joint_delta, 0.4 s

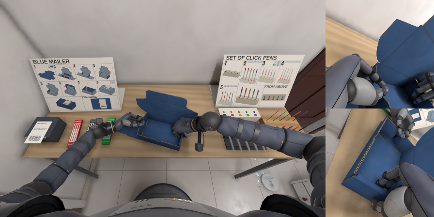R joints 43 47 -78 113 48 -48 -4, 411 -96 35, 7 -10 -99, 35 93 -7, 12, tips 15 33 124, 23 60 126, 6 59 125, -10 40 62, -22 40 58. L joints 10 31 -30 74 131 -50 -26, 470 107 54, -23 -96 -17, -97 24 -2, 0, tips 19 -42 124, 17 -54 125, 6 -44 73, -10 -41 65, -21 -39 58. Torso joints 769. Base. Head 0 54. Camera 122 0 671, 58 0 -81, 0 -100 0

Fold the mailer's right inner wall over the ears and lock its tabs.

R505499500497515496496499t501502500m500500500r500500507l501499502 L498497499493499498497500t496503501i499499500m500500500r500500500l500500500 B500500500
